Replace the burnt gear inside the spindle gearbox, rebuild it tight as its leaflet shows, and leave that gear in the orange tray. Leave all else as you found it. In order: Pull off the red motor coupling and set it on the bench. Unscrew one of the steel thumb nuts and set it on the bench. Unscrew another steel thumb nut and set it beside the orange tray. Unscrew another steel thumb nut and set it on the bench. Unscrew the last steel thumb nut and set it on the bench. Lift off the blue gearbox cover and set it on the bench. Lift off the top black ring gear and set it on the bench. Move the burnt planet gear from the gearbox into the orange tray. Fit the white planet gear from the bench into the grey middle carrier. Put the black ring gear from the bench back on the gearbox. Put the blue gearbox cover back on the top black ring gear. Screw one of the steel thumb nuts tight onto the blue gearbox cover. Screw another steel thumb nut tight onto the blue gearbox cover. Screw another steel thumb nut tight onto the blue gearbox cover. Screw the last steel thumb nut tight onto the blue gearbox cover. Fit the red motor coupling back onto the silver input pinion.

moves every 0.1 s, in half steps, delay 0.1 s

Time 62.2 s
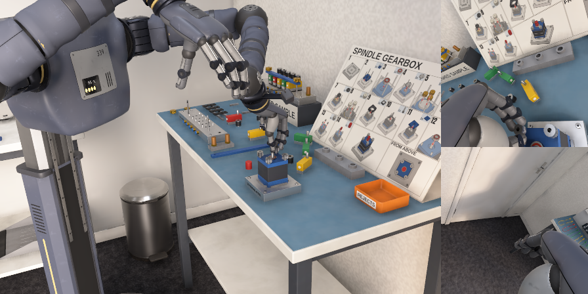C523 R494553430500600500587500451096t515488623i521606624m504606625r487607622l472604602e410541405 L531621527500600500437500422008t515466624i525443626m507442625r490457556l478459551e520549583

L500496500500566500500t500503500i500496500m500496500
L498498501498594501500e490478571
L498498501498606501500t500501500m500498500
L498500504500608500500i499497500r500502503l500501501
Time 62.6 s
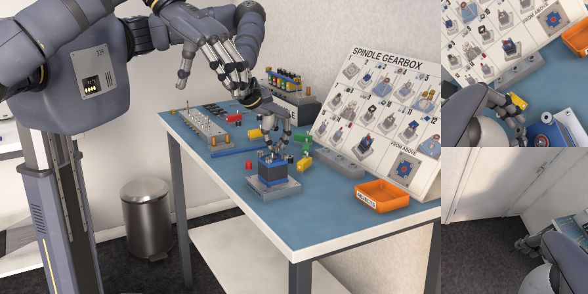C523 R494553430500600500587500451096t515488623i521606624m504606625r487607622l472604602e410540405 L531620527500600500408500460015t514469624i525439626m507438625r490457556l478459551e519545592

L498502504500608500500i499498499r500502506l501502505e467494603
L498500501498606501500r500502506l500501504
L500500500498598501500r500500503l500500504
L501500502498590501500r500500502l500501504e469486558
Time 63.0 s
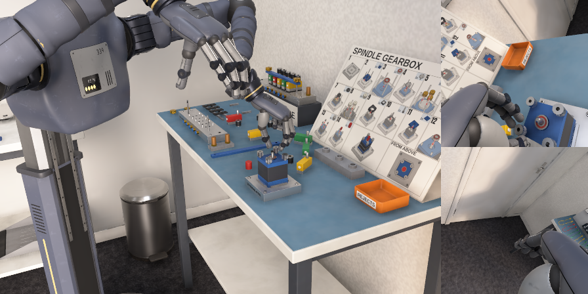C523 R494553430500600500587500451096t515488623i521606624m504606625r487607622l472604602e410540405 L530620527500600501408499540017t514469624i524437625m507437625r490460561l478460555e513544613

L501500502497580502500i500501500r500500502l501501504
L501498502497564502500e485476518
L503500501498554501500t501501500r500500502
L503500501500550500500r500500502
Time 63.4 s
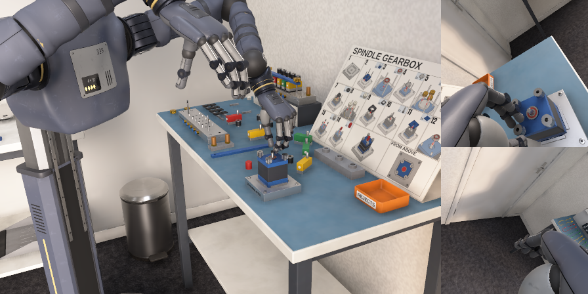C523 R494553430500600500587500451096t515488623i521606624m504606625r487607622l472604602e410540405 L530620528500600501448499585016t514469624i524437625m507437625r490460564l479461559e508540622

L502500499500550500500e501506502
L502498499500552500500e503532505
L501500502498554501500
L501500502498554501500
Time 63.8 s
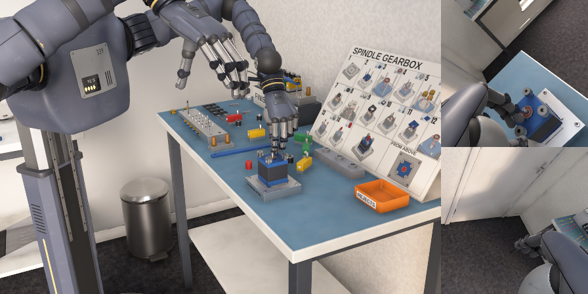C523 R494553430500600500587500451096t515488623i521606624m504606625r487607622l472604602e410540405 L531620528500600501484499599017t515470624i524438625m507437625r490460566l479461559e508541622

L500500500500560500500
L499500498500576500500
L499500498498588501500
L502500499498596501500e533518430
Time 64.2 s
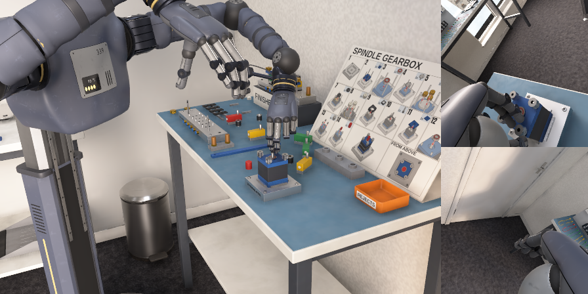C523 R494553431500600500587500451096t515488623i521606624m504606625r487607622l472604602e410540405 L531620528500600501532499595017t515470624i524438625m507437625r490460566l479461559e511548618

L502502499500604500500
L501500497500608500500e531508406
L499500498500608500500
L500500500501610497500e520502403
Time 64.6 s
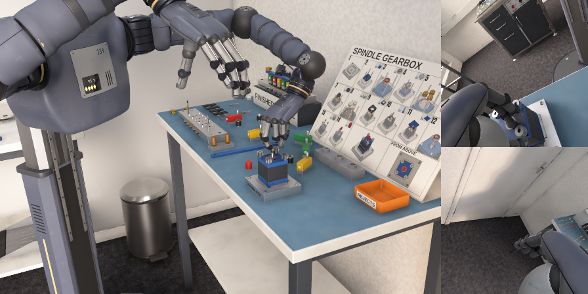C523 R494553430500600500587500451096t515488623i521606624m504606625r487607622l472604602e410540405 L531620528499600500589501546017t515470624i524438625m507437625r490460566l479461559e517551601

L500502500502610499500
L502502499502608499500e505490418
L500504500501604497500
L501504502501582497500
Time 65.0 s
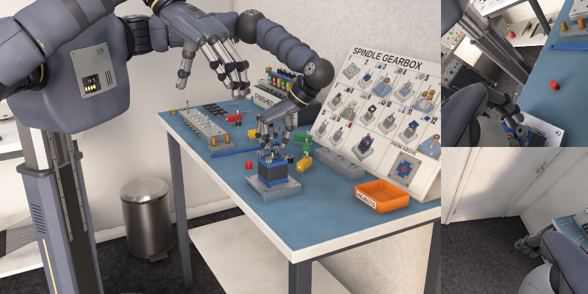C523 R494553430500600500587500451096t515488623i521606624m504606625r487607622l472604602e410540405 L530620527499600499594501465017t515470624i524438625m507437625r490460566l479461559e520551582

L501504502503552498500
L503502501503526498500
hold
hold
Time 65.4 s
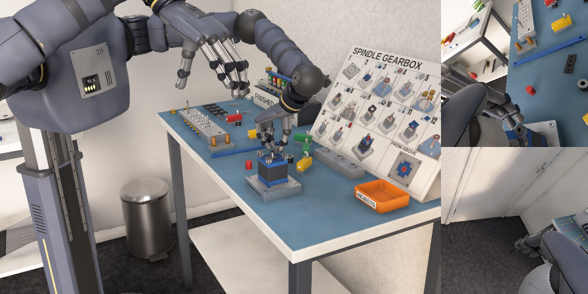C523 R494553430500600500587500451096t515488623i521606624m504606625r487607622l472604602e410540405 L530621527499600500570501429017t515470624i524438625m507437625r490460566l479461559e520551576

L501500502
L499500503499500498500
hold
L500500500t500496500i500505500m500505500
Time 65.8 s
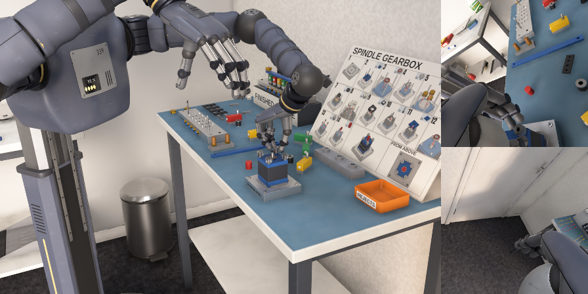C523 R494553430500600500587500451096t515488623i521606624m504606625r487607622l472604602e410540405 L531621527500600500570501428017t515470624i524438625m507437625r490460566l479461559e520551576

L502500499500496500500e500492496
L500500500500490500500t500496500i500505500m500506500
L500498500500482500500t500496500i500505500m500506500
L500500500500460500500t500499499i500501499m500502499
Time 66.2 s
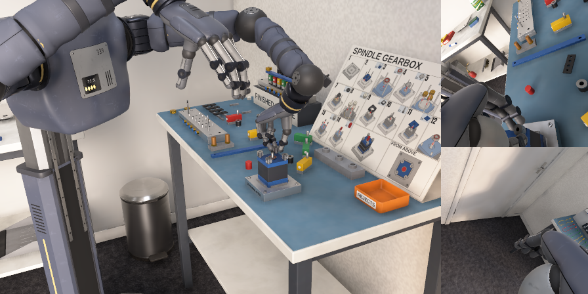C523 R494553430500600500587500451096t515488623i521606624m504606625r487607622l472604602e410540405 L531621527500600500572500431010t515467624i524442626m507441626r490460566l479461559e520550576

L500500500500424500500t500494498i499503499m499502498r500500499l500500499
L500500500500400500500t501490497i499504498m499504497r500500497l500500497e499508558
L501500502500394500500l501500497
Re501498502 L498500501499392498500t501493498r500500497e490500587
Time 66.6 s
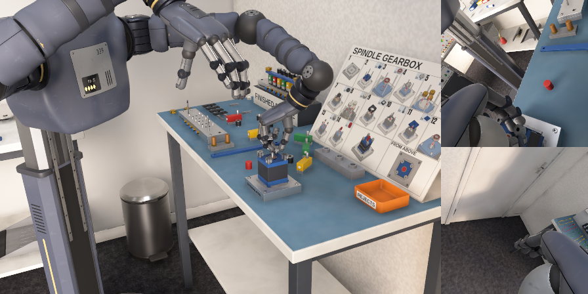C523 R494553430500600500587500451096t515488623i521606624m504606625r487607622l472604602e410540405 L531621527500600501597500476008t515465624i524442626m506443625r490460564l479461558e520552583

L498498501499390498500t502492497r500500497l501499498
L498498501498392501500t502491497i498505498m500504498l500500498e474494598
L498500501498392501500t502490497r500500497l500500498
L498498501499394498500l500500498e467484586
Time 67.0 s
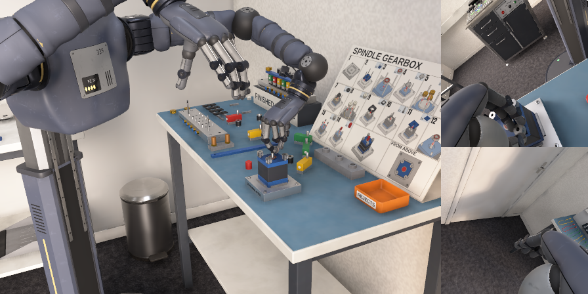C523 R494553430500600500587500451096t515488623i521606624m504606625r487607622l472604602e410540405 L531621528500600501583500555007t515465624i524443625m506443625r491460561l479460555e517552603

L498498501499398498500r499499497l500499498
L498500501499406498500l500499498e469466558
L498498501499424498500
L497498499500438500500
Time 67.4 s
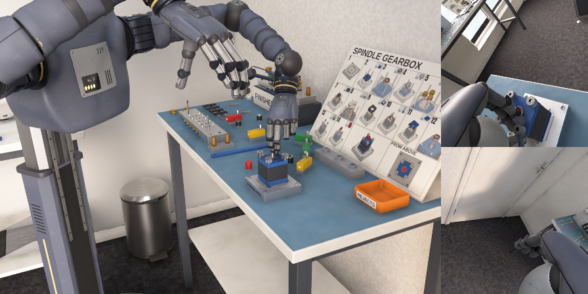C523 R494553431500600500587500451096t515488623i521606624m504606625r487607622l472604602e410540405 L531621528500600501520499598007t515465624i523442625m506443625r490459558l479460552e510547619

L497500499500444500500i499506498r500499499l500499499
L497500499500446500500e493494511
L497498499500446500500e493518516
L497500499500446500500r500498499e496528514
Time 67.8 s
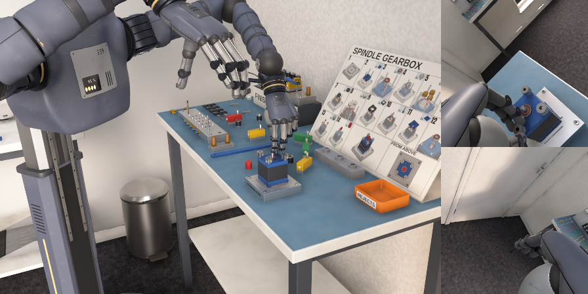C523 R494553430500600500587500451096t515488623i521606624m504606625r487607622l472604602e410540405 L531621528499600501476499597007t515465624i524443625m506443625r490458557l478459551e508542622

Re502502499 L497500499502444499500e499534505
L497500499502438499500
L499500498502426499500
L499500498502416499500
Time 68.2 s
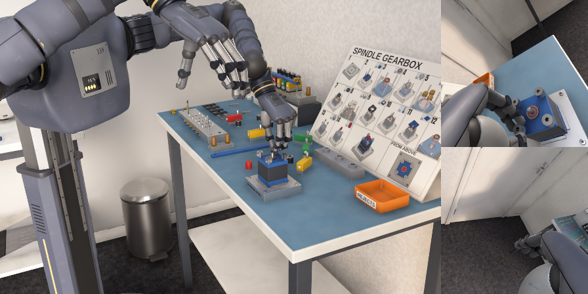C523 R494553431500600500587500451096t515488623i521606624m504606625r487607622l472604602e410540405 L530621528499600500437499578007t515465624i524443625m506443625r490457556l478459551e507549624

L499500498502406499500
L499500498502396499500
L499500498502390499500
L499500498503390501500e533514395
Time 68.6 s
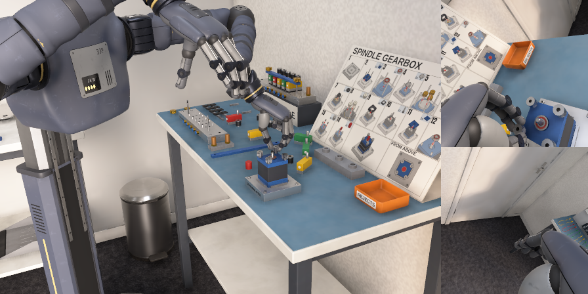C523 R494553431500600500587500451096t515488623i521606624m504606625r487607622l472604602e410540405 L530621528499600499402500518007t515465624i524443625m506443625r490457556l478459551e514552611

L500500500503390501500
L499498498504392500500e519494401
Re500502500 L499496498504416500500e512470421
L499492498503446501500e504468451
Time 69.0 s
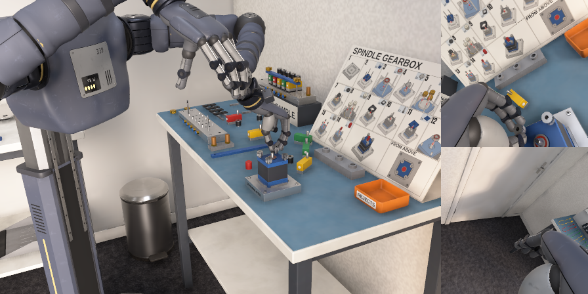C523 R494553430500600500587500451096t515488623i521606624m504606625r487607622l472604602e410540405 L531621527500600499420499440007t515465624i524443625m506443625r490457556l478459551e520554590

L498496501501472502500e501482474
L498498501503490501500
hold
hold
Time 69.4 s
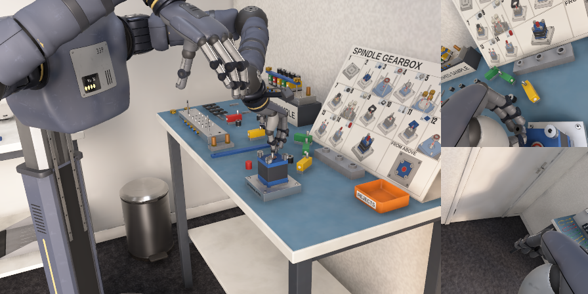C523 R494553430500600500587500451096t515488623i521606624m504606625r487607622l472604602e410540405 L531620527500600500438500421007t515465624i524442625m506443625r490457556l478459551e520550583

L500490500
L499478503500504500500e499476505
L498474520498530501500e494458534
L496478537498558501500e489460576
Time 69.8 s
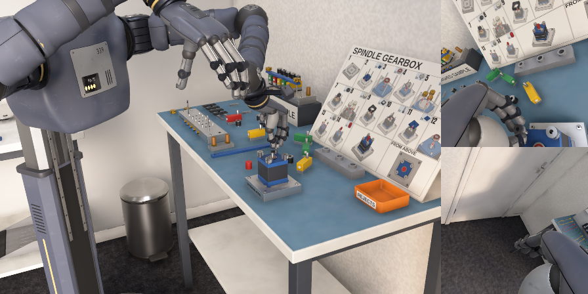C523 R494553430500600500587500451096t515488623i521606624m504606625r487607622l472604602e410540405 L531618527500600500437500422007t516465624i524442625m506443625r490457556l478459551e520547583

L495486554500580500500t500491497m500503499e479476610
L494496566500592500500e463498642
L494500569498594501500
L493504564500596500500
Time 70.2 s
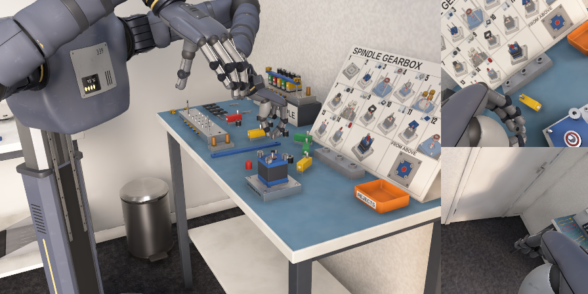C523 R494553430500600500587500451096t515488623i521606624m504606625r487607622l472604602e410540405 L530615538500600500405500468007t515465624i524442625m506443625r490457556l478459551e515542606

L494512552500594500500
L495522542500592500500
L499528531498586501500
L500534521498578501500
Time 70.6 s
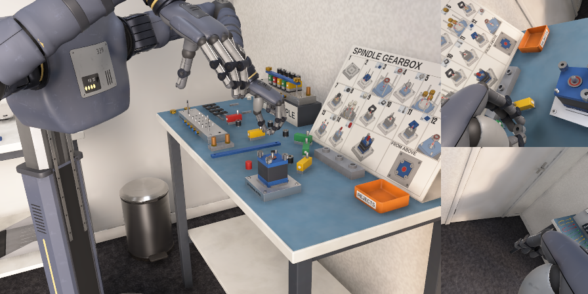C523 R494553431500600500587500451096t515488623i521606624m504606625r487607622l472604602e410540405 L528617550500600501408499538007t515465624i524442625m506443625r490457556l478459551e496549637

L501538513498572501500
L502542508498564501500
L502542503498560501500
L501540502500558500500
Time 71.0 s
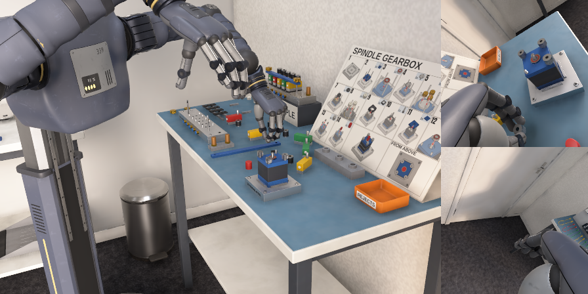C523 R494553430500600500587500451096t515488623i521606624m504606625r487607622l472604602e410540405 L528626553499600501442499581007t515465624i524442625m506443625r490457556l478459551e488552645

L502540503499558498500
Re500500500 L503540501499558498500e523512480
L502540499500558500500e528520472
L499536498498554501500e528518472
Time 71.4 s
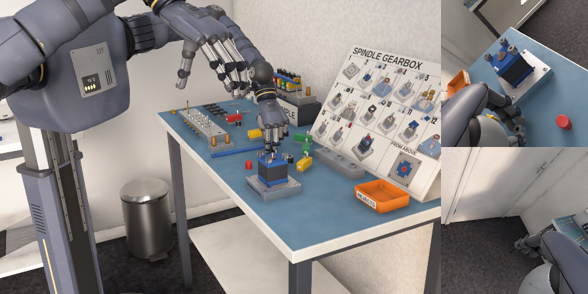C523 R494553430500600500587500451096t515488623i521606624m504606625r487607622l472604602e410540405 L529635554500600501482499598007t515465624i524442625m506443625r490457556l478459551e493553641

L500530500497546499500
L498528501499528498500
L498524501500510500500
L500514500
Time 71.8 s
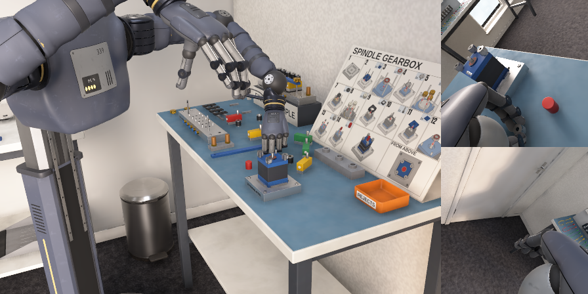C523 R494553430500600500587500451096t515488623i521606624m504606625r487607622l472604602e410540405 L529642554500600500515500599007t515465624i524442625m506443625r490457556l478459551e498557636

hold
hold
Lt501493498i499505498m500503499
Lt500497499i500502499m500501499
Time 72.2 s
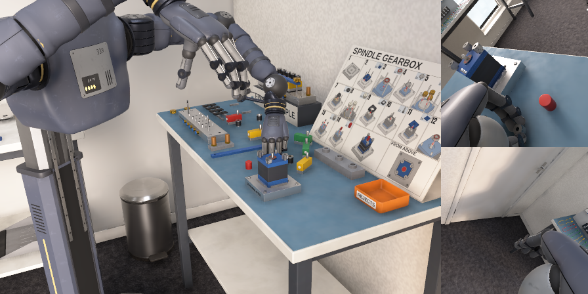C523 R494553430500600500587500451096t515488623i521606624m504606625r487607622l472604602e410540405 L529644554500600500515500599007t515465624i524442625m506443625r490457556l478459551e499557635

Lt500501500i500499500m500499500
Lt500502500i500498500m500498500
Lt500503500i500497500m500497500
Lt500504500i500496500m500496500
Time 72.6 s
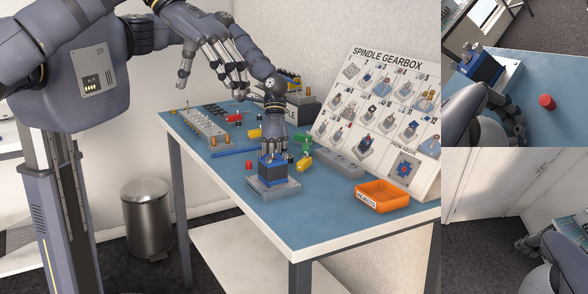C523 R494553430500600500587500451096t515488623i521606624m504606625r487607622l472604602e410540405 L529644554500600500515500599011t515467624i524441625m506441625r490457556l478459551e499557635

Lt500505500i500494500m500494500r500500503l501502502
Lr500503506l500502505
Lr500501504l500502505
Lr500502505
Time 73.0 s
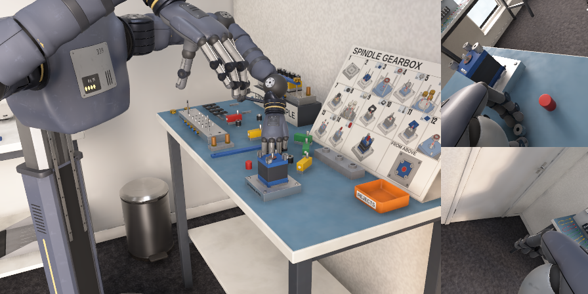C523 R494553430500600500587500451096t515488623i521606624m504606625r487607622l472604602e410540405 L529644554500600500515500599022t515472624i524435625m506435625r490459560l478461555e499557635

Lr500501505l501500502
L500498500r500502503l501500502
L500494500r500500502
L500486500l500500502
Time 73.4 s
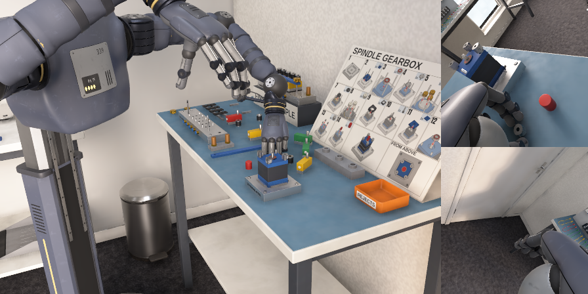C523 R494553430500600500587500451096t515488623i521606624m504606625r487607622l472604602e410540405 L529644554500600500515500599023t515472624i524434625m506434625r490460565l479461558e498557635

L498476501500504500500
L499460498500528500500
L499446498500556500500
L501432497500576500500
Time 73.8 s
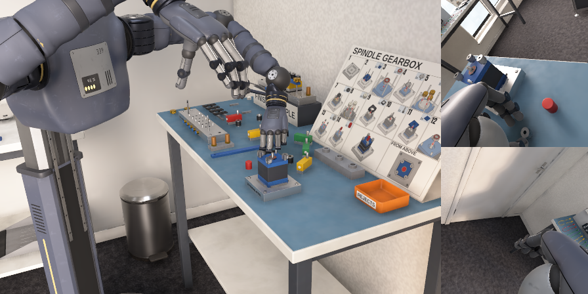C523 R494553431500600500587500451096t515488623i521606624m504606625r487607622l472604602e410540405 L528637554500600500530500595023t515472624i524434625m506434625r490460566l479461559e498556636

L502424496500590500500e540480453
L501428486501596502500e551478433
L498438473501596502500e553482420
L495456456501596502500e555488403
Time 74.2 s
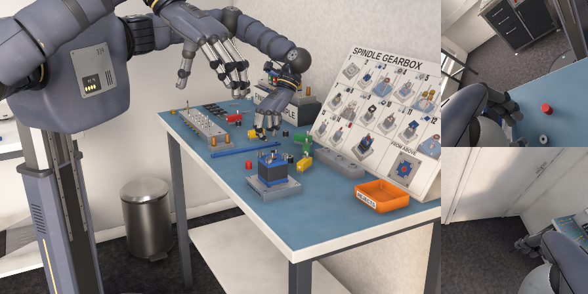C523 R494553431500600500587500451096t515488623i521606624m504606625r487607622l472604602e410540405 L528621552500600500583500556023t515472624i524434625m506434625r490460566l479461559e506553626

L494472443503596501500e553486385
L494486430502598499500e548492372
L492494419500596500500e536494368
L490500416500596500500e525498365
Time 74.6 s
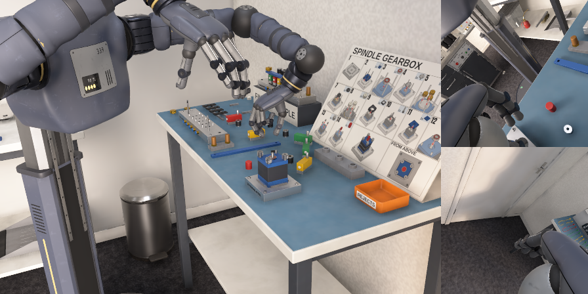C523 R494553430500600500587500451096t515488623i521606624m504606625r487607622l472604602e410540405 L527616539500600500599500485023t515472624i524434625m506434625r490460566l479461559e517551603

L491500417502596499500e511494368
L491500417502592499500e500494377
L491500422500588500500e492488387
L493506437500574500500e486474409
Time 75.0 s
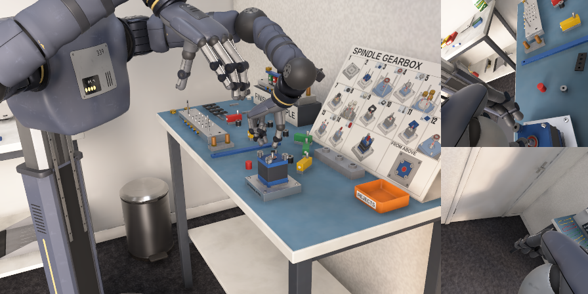C523 R494553430500600500587500451096t515488623i521606624m504606625r487607622l472604602e410541405 L525616520500600500565501424023t515472624i524434625m506434625r490460566l479461559e520550574

L495514456500556500500
L496516477499530498500
L499518494499510498500
L501518502
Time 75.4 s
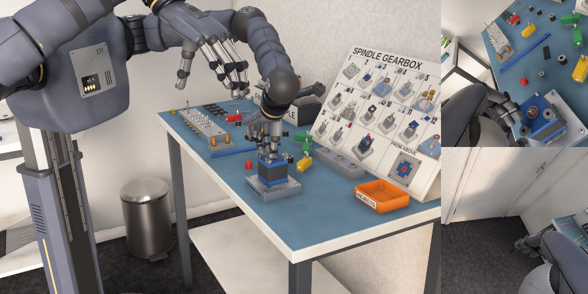C523 R493553430500600500587500451096t515488623i521606624m504606625r487607622l472604602e410540405 L524619512500600501535501406023t515472624i524434625m506434625r490460566l479461559e518547559

L501516502
L500510500
hold
hold
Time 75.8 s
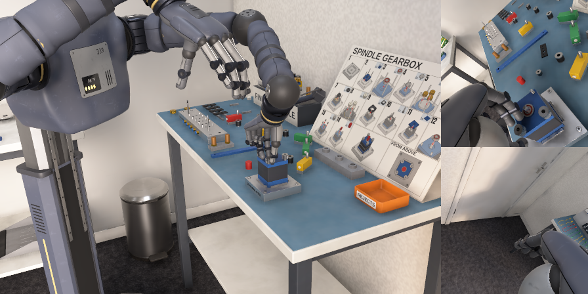C523 R494553430500600500587500451096t515488623i521606624m504606625r487607622l472604602e410540405 L524622512500600501534500406023t515472624i524434625m506434625r490460566l479461559e518549559

hold
L501500502498498501500t500498500i500502500m500503500
L501500502500496500500t500497500i500504500m500505500
L500500500500492500500m500505500
L498500501500490500500t500497501i500504500m500505500
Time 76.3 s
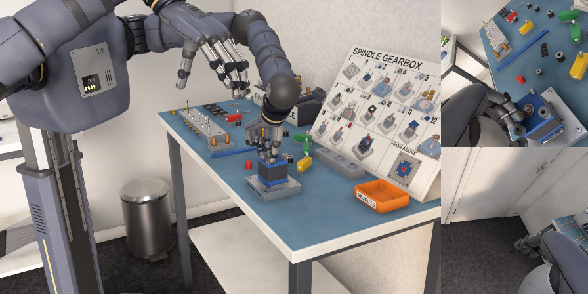C523 R494553430500600500587500451096t515488623i521606624m504606625r487607622l472604602e410540405 L525622512500600500536500407019t515470624i524436625m506437625r490460566l479461559e518549559

L498500501500480500500i500504500m500505500
L500498500500464500500t500497500i500504500m500505500
Re500500500 L501500502500434500500t500495500i500504500m500501500e505508516
L501500502500406500500t500494500i500505500
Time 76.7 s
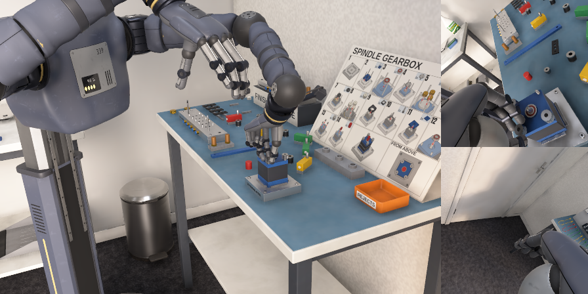C523 R494553430500600500587500451096t515488623i521606624m504606625r487607622l472604602e410540405 L524621512500600500551500414011t515468625i524441625m506442626r490460566l479461559e518551560

L503500501500396500500t501497499i499500500m500503499e510512552
L501500502500394500500t502494498i499502499m500506498r500500499l500500499
L499500503500392500500t503490496i498504498m499508497r500500497l501500497e508502581
L499500503498392501500i499505498
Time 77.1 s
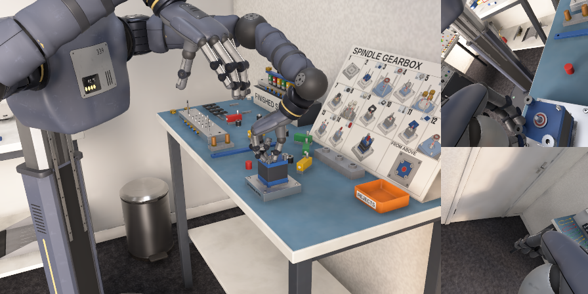C523 R494553430500600500587500451096t515488623i521606624m504606625r487607622l472604602e410540405 L525621512500600501596500472008t514466624i524442626m507443626r490460566l478461559e520553570

L501500502497394499500r500500497l501499497e499496600
L499500503499394498500m500505497r500500497
Re500502500 L499500503500392500500t501490497r500500497l500499498e485482597
L499500503500394500500r500500497l500500498
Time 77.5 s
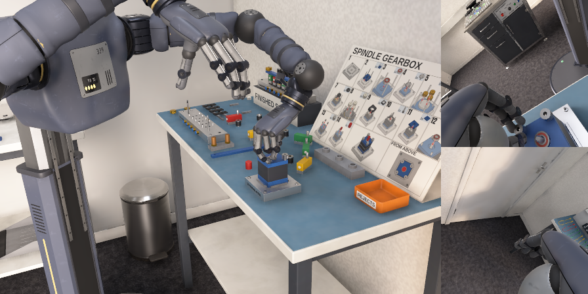C523 R494553430500600500587500451096t515488623i521606624m504606625r487607622l472604602e410540405 L525622512500600501586499552007t515465624i524443625m506444625r490460562l479460555e519552591

L498498501499406498500
L498498501499418498500r500499497l500499498e483462547
L498500501499426498500
L498500501499440498500e490448511
